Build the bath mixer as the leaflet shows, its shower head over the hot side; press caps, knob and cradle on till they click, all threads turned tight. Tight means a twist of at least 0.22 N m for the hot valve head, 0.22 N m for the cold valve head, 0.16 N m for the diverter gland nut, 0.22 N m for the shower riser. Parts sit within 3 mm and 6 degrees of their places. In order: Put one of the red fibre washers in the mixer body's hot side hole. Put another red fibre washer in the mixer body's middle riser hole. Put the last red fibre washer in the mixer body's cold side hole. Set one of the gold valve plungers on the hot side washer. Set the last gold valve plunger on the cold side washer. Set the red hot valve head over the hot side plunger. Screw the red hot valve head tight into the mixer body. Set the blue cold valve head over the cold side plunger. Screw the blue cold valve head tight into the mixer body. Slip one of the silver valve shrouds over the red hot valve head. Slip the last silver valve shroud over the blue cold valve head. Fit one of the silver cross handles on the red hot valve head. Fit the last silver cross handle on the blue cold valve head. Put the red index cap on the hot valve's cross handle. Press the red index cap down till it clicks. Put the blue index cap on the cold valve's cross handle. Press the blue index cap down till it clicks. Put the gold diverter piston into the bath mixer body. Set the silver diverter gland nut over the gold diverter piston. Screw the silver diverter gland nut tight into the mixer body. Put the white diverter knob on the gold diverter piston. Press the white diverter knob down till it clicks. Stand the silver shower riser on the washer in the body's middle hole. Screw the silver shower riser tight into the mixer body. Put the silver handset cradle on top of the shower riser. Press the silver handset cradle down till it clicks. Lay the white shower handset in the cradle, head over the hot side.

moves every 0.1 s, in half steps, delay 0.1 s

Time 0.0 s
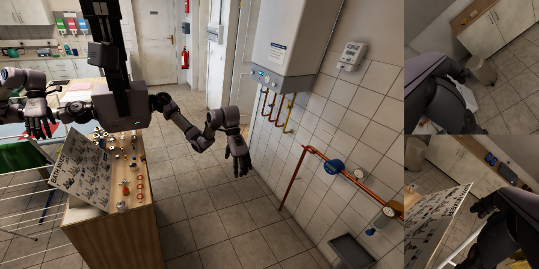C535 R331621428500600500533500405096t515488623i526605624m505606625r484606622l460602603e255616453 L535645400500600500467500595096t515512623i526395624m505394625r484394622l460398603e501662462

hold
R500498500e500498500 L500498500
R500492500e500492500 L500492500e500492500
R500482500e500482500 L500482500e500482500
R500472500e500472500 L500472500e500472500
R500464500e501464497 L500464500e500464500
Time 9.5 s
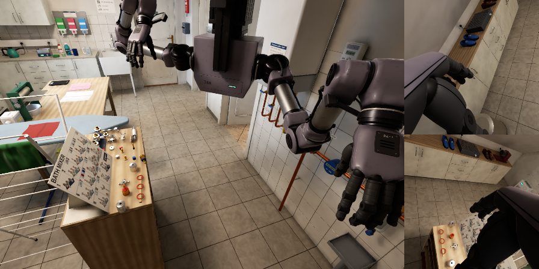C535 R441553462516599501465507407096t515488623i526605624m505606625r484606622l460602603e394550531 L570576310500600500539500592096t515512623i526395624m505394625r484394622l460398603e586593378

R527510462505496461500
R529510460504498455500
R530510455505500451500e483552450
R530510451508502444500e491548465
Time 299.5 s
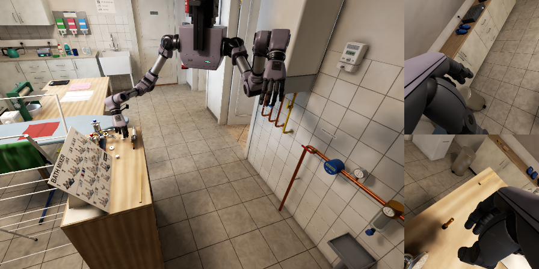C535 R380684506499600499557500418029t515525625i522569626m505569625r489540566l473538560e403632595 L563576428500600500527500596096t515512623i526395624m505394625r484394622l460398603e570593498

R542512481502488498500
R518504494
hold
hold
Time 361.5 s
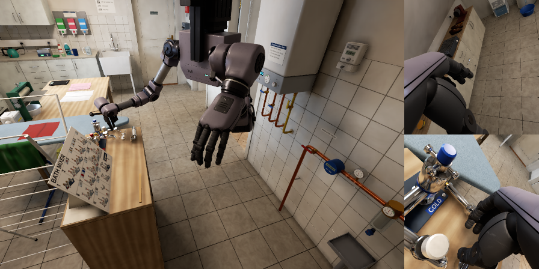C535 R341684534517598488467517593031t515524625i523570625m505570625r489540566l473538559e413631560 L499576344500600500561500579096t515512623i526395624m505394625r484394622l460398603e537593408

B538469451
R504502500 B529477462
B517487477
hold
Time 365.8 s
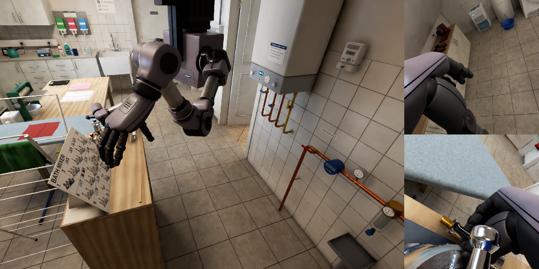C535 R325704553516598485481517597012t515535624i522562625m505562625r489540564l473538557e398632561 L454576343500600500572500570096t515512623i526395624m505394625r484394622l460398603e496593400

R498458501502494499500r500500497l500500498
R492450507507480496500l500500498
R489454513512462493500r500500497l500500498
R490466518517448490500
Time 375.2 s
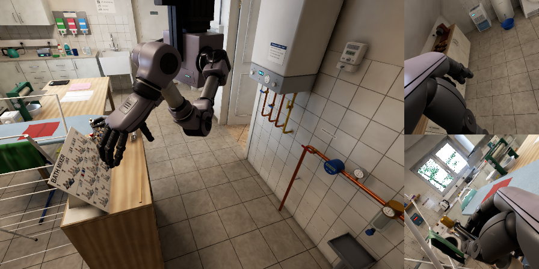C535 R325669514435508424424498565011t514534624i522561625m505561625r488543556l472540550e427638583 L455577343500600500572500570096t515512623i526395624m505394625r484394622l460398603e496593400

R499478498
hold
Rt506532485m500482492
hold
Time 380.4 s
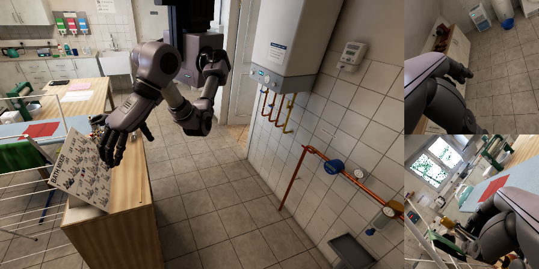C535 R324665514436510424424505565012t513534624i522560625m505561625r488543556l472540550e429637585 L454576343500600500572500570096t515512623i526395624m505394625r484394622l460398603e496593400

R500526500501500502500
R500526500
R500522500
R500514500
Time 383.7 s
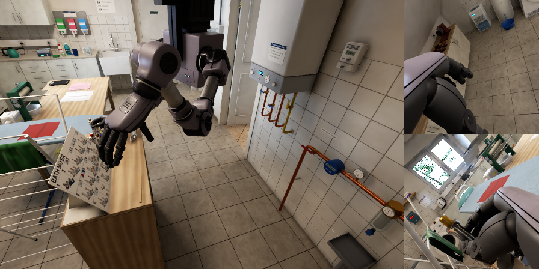C535 R324670513435509424424502565011t516534624i522560625m505560625r488543556l472540550e427638583 L454576343500600500572500570096t515512623i526395624m505394625r484394622l460398603e496593400

R504508502
R504496502t502533484
R503484501
R500472500500500500500
R496466498
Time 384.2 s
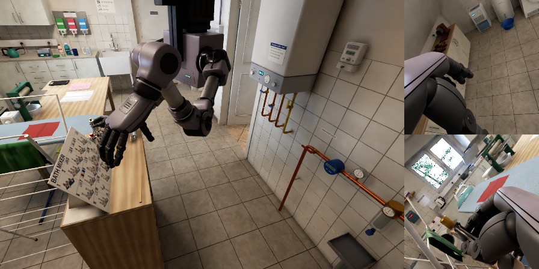C535 R324667514435510424424503565012t514534624i522560625m505561625r488543556l472540550e428638584 L455576343500600500572500570096t515512623i526395624m505394625r484394622l460398603e496593400

R497480499
R500492500498500501500
R500498500
hold
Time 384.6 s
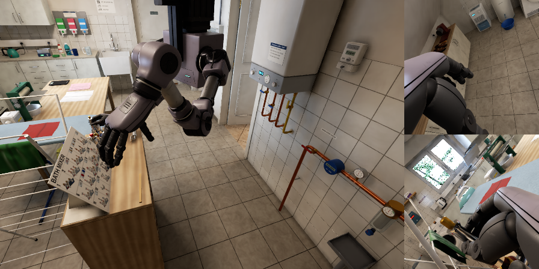C535 R324664514435510424424503565012t514534624i522560625m505561625r488543556l472540550e428637585 L454576343500600500572500570096t515512623i526395624m505394625r484394622l460398603e496593400

Rt506533485m500483492
R500510500
R501522502502500499500
R503526501
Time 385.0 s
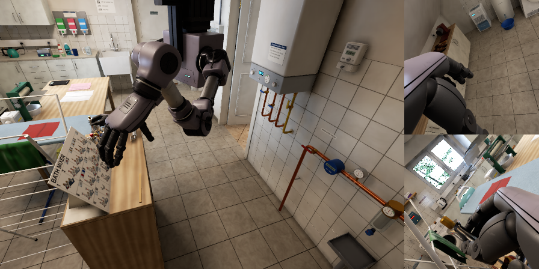C535 R324667514435510424424503565012t514534624i522560625m505560625r488543556l472540550e428637584 L454576343500600500572500570096t515512623i526395624m505394625r484394622l460398603e496593400

R500520500
R500518500
R500516500
hold
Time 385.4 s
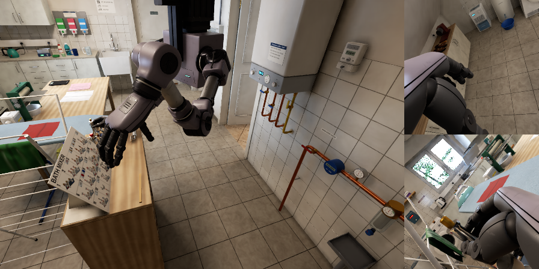C535 R324670513435509424424502565012t515534624i522560625m505560625r488543556l472540550e427638583 L454576343500600500572500570096t515512623i526395624m505394625r484394622l460398603e496593400

hold
R504510502
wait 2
R504506502
R504500502
R503500501
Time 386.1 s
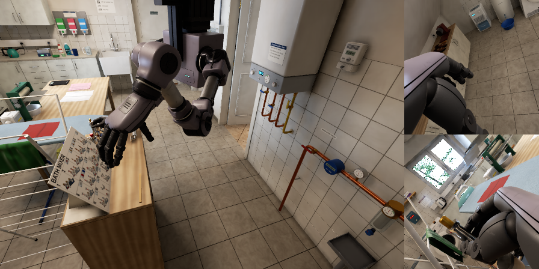C535 R324670514435510424424502565012t515534624i522560625m505560625r488543556l472540550e427638583 L454576343500600500572500570096t515512623i526395624m505394625r484394622l460398603e496593400

R502502499
R503502501
hold
R500502504
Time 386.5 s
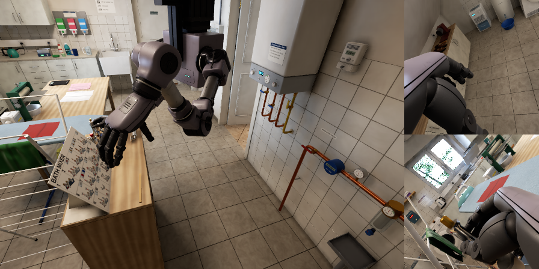C535 R324670513435510424424502565012t515534624i522560625m505560625r488543556l472540550e428638583 L454576343500600500572500570096t515512623i526395624m505394625r484394622l460398603e496593400

R498502504
R497502502
R496502498
R501502495
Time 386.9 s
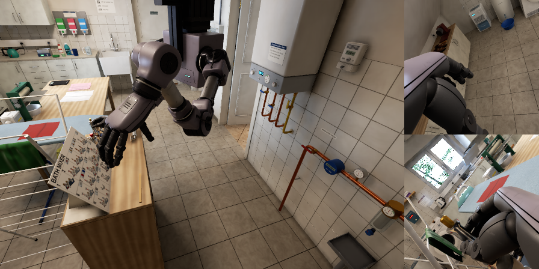C535 R324670514435510424424502565012t515534624i522560625m505560625r488543556l472540550e427638583 L454576343500600500572500570096t515512623i526395624m505394625r484394622l460398603e496593400

R506504494
R507504500
R505504509
R502504511
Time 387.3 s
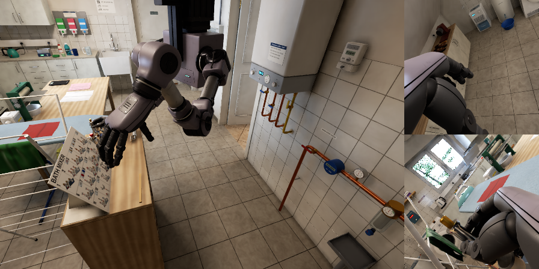C535 R324670513435510424424502565012t515534624i522560625m505560625r488543556l472540550e428638583 L454576343500600500572500570096t515512623i526395624m505394625r484394622l460398603e496593400

R495504508
R493504500
R495504496
R501504497
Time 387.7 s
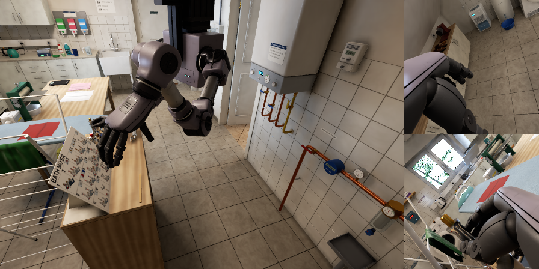C535 R323670514435510424424502565011t516533624i522560625m505559625r488543556l472540550e427638583 L454576343500600500572500570096t515512623i526395624m505394625r484394622l460398603e496593400

R505504501
R505508501
R503512501
R503512501
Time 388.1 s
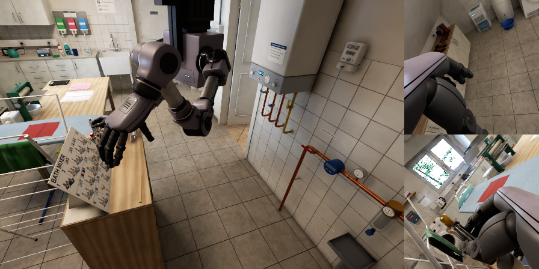C535 R323670513435510424424502565011t516533624i522560625m505560625r488543556l472540550e427638583 L454576343500600500572500570096t515512623i526395624m505394625r484394622l460398603e496593400

hold
hold
hold
R504502502t502534484i499483493m500485492
R504494502
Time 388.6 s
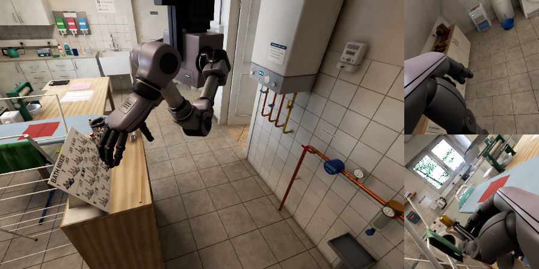C535 R324670513435510424424502565011t516533624i522560625m505560625r488543556l472540550e427638583 L454576343500600500572500570096t515512623i526395624m505394625r484394622l460398603e496593400

R504488502
R500484500
hold
hold
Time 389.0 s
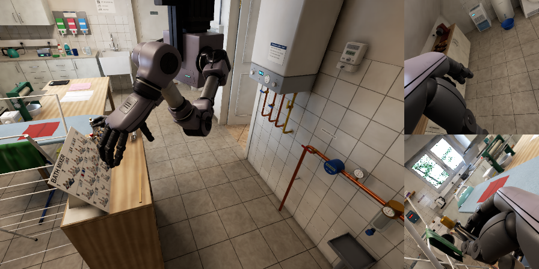C535 R324668514435511424424503565012t514534624i522560625m505561625r488543556l472540550e428638584 L454576343500600500572500570096t515512623i526395624m505394625r484394622l460398603e496593400

R500498500
hold
hold
R498502501
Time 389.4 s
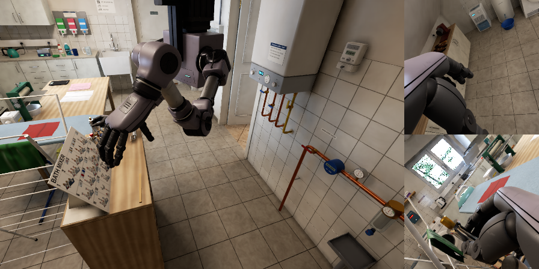C535 R324667514435510424424503565012t514534624i522560625m505561625r488543556l472540550e428637584 L454576343500600500572500570096t515512623i526395624m505394625r484394622l460398603e496593400

R497504502
hold
hold
R500502500
R500506500t506533484
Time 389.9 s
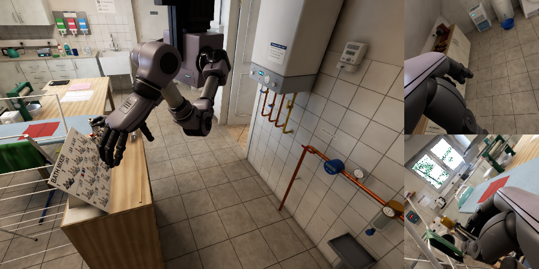C535 R324668514435510424424503565012t514534624i522560625m505561625r488543556l472540550e428637584 L454576343500600500572500570096t515512623i526395624m505394625r484394622l460398603e496593400

R500508500
R500506500
R500506500
R500508500
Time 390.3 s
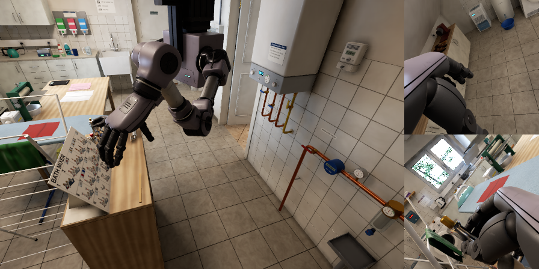C535 R324669514435510424424503565011t515534624i522560625m505560625r488543556l472540550e427638583 L454576343500600500572500570096t515512623i526395624m505394625r484394622l460398603e496593400

hold
hold
hold
R500500500
R500502500
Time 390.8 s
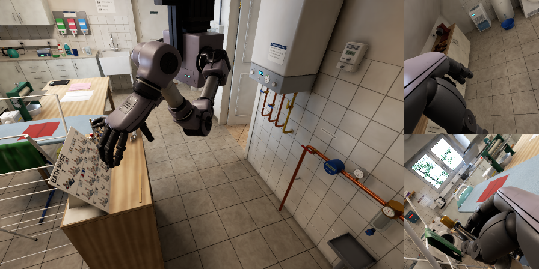C535 R324670514435510424424503565011t515534624i522560625m505560625r488543556l472540550e427638583 L454576343500600500572500570096t515512623i526395624m505394625r484394622l460398603e496593400

R500504500
hold
R500502500
hold
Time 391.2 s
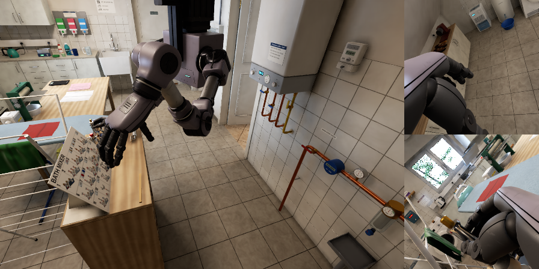C535 R324671514435510424424503565011t515534624i522560625m505561625r488543556l472540550e427638583 L454576343500600500572500570096t515512623i526395624m505394625r484394622l460398603e496593400

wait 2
R498498501t505526489i499487495m500487494
Rt502509498i500496499m500496499
R498496501t500499500i500501500m500501500
hold
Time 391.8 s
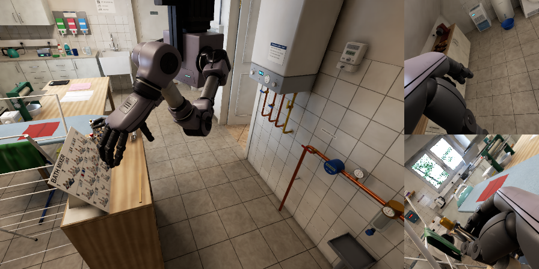C535 R324671514435510424424502565013t514532625i522560625m505561625r488543556l472540550e427638583 L455576343500600500572500570096t515512623i526395624m505394625r484394622l460398603e496593400

Ri500501500m500501500
R500496500t501501500i500501500m500501500
R500474500t501499500i500503500m500503500
R500446500t501494499i501506500m500506500r500499503l500499503
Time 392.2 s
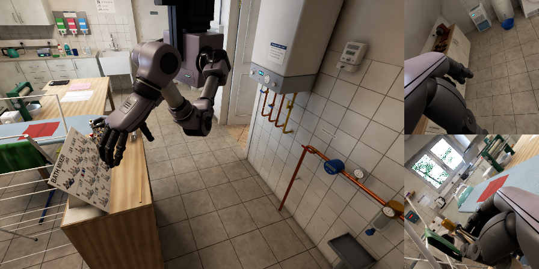C535 R324670514435510424424503565017t514530625i522562625m505562625r488543556l472540550e427638583 L454576343500600500572500570096t515512623i526395624m505394625r484394622l460398603e496593400

R498424501496502500500t501494499m500505500r500499505l500499504
R496416505487504498500m500503500r500499505l500499505
R488430514467510496500t501500500r500499506l500499505
R480450521448516494500r500499505l500499504
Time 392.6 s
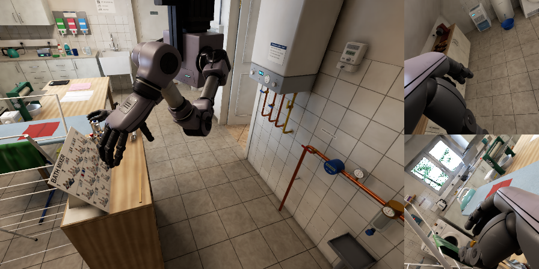C535 R322653515433503426426511567028t515525624i522567625m505567625r488541561l473539556e429636588 L454576343500600500572500570096t515512623i526395624m505394625r484394622l460398603e496593400

R478464525438520493500r500499504l500499504
R477466523436520494500
R478470522436520494500r500499501
R479474524436518494500
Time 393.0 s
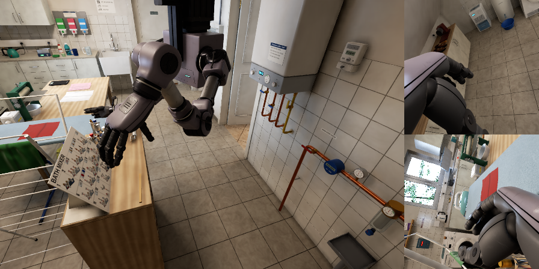C535 R317644521423476441437546563027t515526624i522567625m505567625r489540565l473538560e427637585 L454576343500600500572500570096t515512623i526395624m505394625r484394622l460398603e496593400

R482478525436518494500
R482480525436520494500
R484484524436520494500
R485486525436520494500
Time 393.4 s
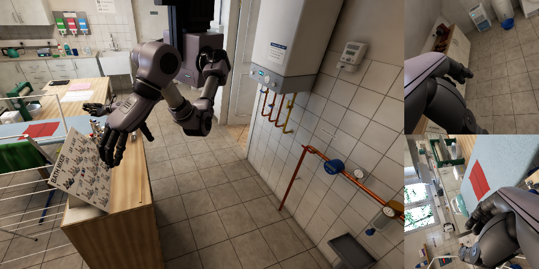C535 R313639527415457468447573542027t515526624i522567625m505567625r489540566l473538560e425638582 L454576343500600500572500570096t515512623i526395624m505394625r484394622l460398603e496593400

R487490526437520496500
R488494523437520496500
R492496521437520496500
R491498519438522497500
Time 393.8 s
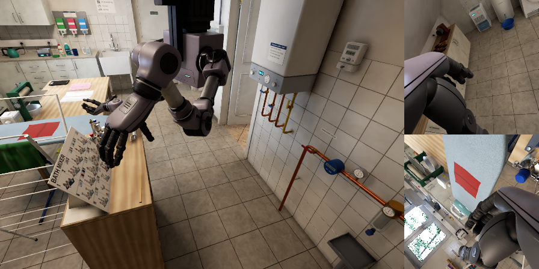C535 R311638533412453497453587516027t515526624i522567625m505567625r489540566l473538560e424638579 L454576343500600500572500570096t515512623i526395624m505394625r484394622l460398603e496593400

R494502517436522498500
R493504516436522498500
R496506514438522497500
R498508513436524498500
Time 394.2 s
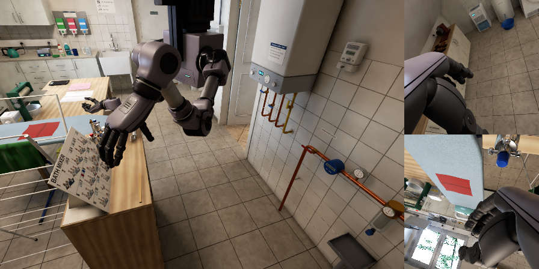C535 R310638538413461531454587482027t515526624i522567625m505567625r489540566l473538560e422639576 L454576343500600500572500570096t515512623i526395624m505394625r484394622l460398603e496593400

R501510509436524498500
R501512506438524497500
R501512502438524497500
R502514499438526497500
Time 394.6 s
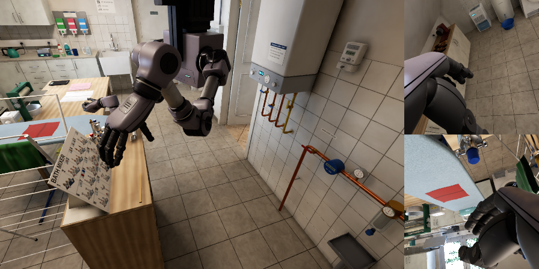C535 R310641541421484559450572453027t515526624i522567625m505567625r489540566l473538560e420639572 L454576343500600500572500570096t515512623i526395624m505394625r484394622l460398603e496593400

R504516495441526498500
R505516492438528497500
R507516489438530497500
R506514487440530496500
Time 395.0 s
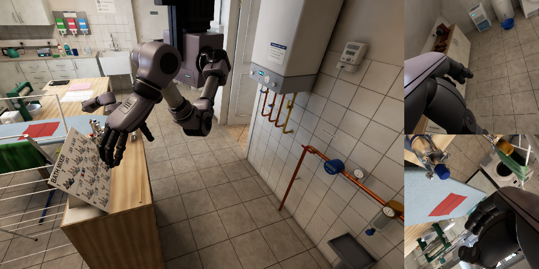C535 R311646540434516574440548436027t515526624i522567625m505567625r489540566l473538560e417639569 L454576343500600500572500570096t515512623i526395624m505394625r484394622l460398603e496593400

R509514483440530496500
R509512481442530497500
R509512476441532495500
R511512472443534494500
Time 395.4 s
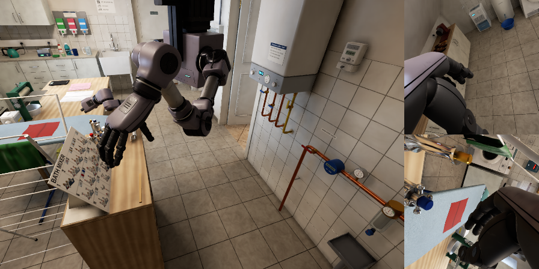C535 R314651536454554571424518437027t515526624i522567625m505567625r489540566l473538560e414639565 L454576343500600500572500570096t515512623i526395624m505394625r484394622l460398603e496593400

R510508471445534493500
R511508468445536493500
R512504465444538491500
R513502462444538491500
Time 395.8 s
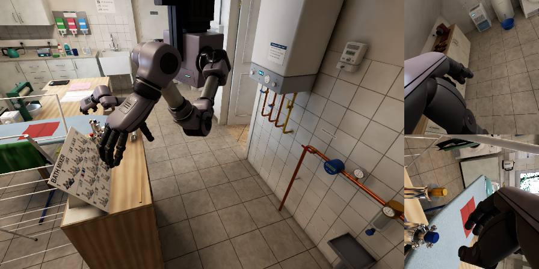C535 R317653529472578555412502453027t515526624i522567625m505567625r489540566l473538560e412638563 L454576343500600500572500570096t515512623i526395624m505394625r484394622l460398603e496593400

R513500462446538490500
R514500461447538489500
R513496460449538488500
R514496461452538486500
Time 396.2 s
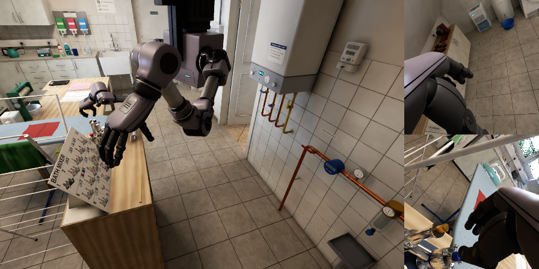C535 R321654519492597521402495483027t515526624i522567625m505567625r489540566l473538560e409637560 L454576343500600500572500570096t515512623i526395624m505394625r484394622l460398603e496593400

R511496468461532488500
R509498476472522491500
R505500485484512496500
hold
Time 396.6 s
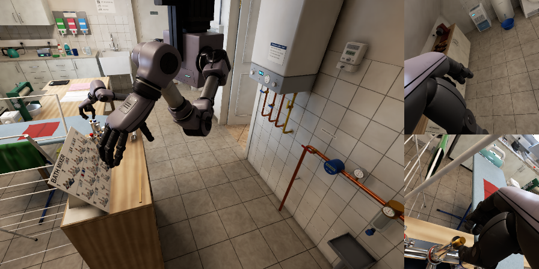C535 R323654513500600501400500501027t515526624i522567625m505567625r489540566l473538560e408637559 L454576343500600500572500570096t515512623i526395624m505394625r484394622l460398603e496593400

R500500500
hold
hold
hold
R500518500t500496500i500505500m500505500
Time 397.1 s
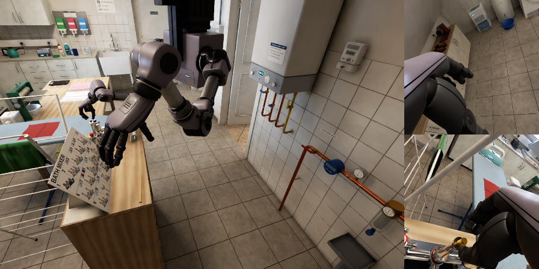C535 R323654513500600500400500501027t515526624i522567625m505567625r489540566l473538560e408637559 L454576343500600500572500570096t515512623i526395624m505394625r484394622l460398603e496593400

R500534500
R501540502
R500532500t500498500
R500520500
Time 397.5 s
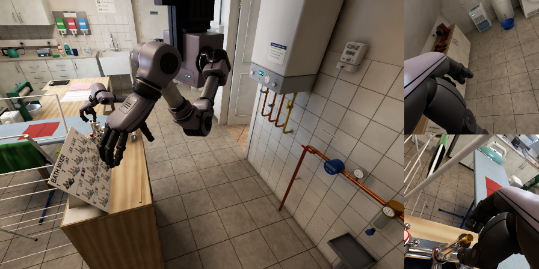C535 R323660513500600500400500501035t515522624i523572625m505572625r489540566l473538560e410638559 L454576343500600500572500570096t515512623i526395624m505394625r484394622l460398603e496593400

hold
hold
hold
R489512502499500494500
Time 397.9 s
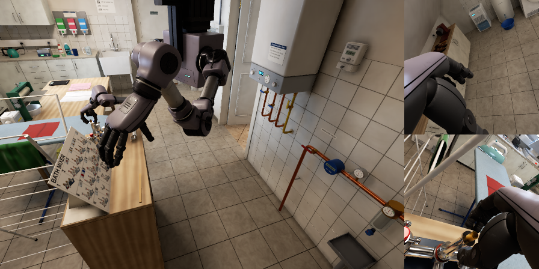C535 R323662513500600500400500501036t515521624i523572625m505572625r489540566l473538560e411638559 L454576343500600500572500570096t515512623i526395624m505394625r484394622l460398603e496593400

R476520503500500488500
R472516496500502484500
R478508487500500481500
R481504488500500481500
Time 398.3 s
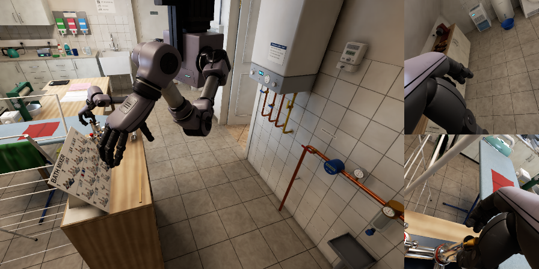C535 R320665512511599500401511502040t514517624i523572625m505572625r489540566l473538560e404635557 L455576343500600500572500570096t515512623i526395624m505394625r484394622l460398603e496593400

R481502491499500482500t501505500
R478500494499500482500t501508500
R477500500500500481500t501511499
R477500509500500481500t501514499
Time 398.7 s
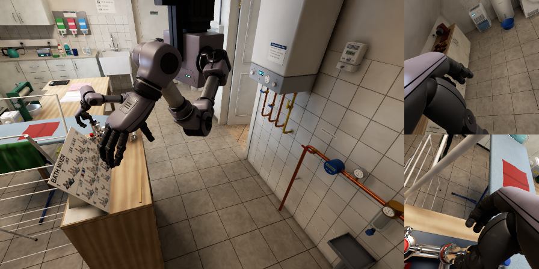C535 R317667510525597500403525502046t516511625i523572625m505572625r489540566l473538560e397632553 L455576342500600500572500570096t515512623i526395624m505394625r484394622l460398603e496593400

R479500515499500482500t499517498
R484498521500500488500t496519498
R489496525503500494500t493519498
R498498529502498496500t492513498
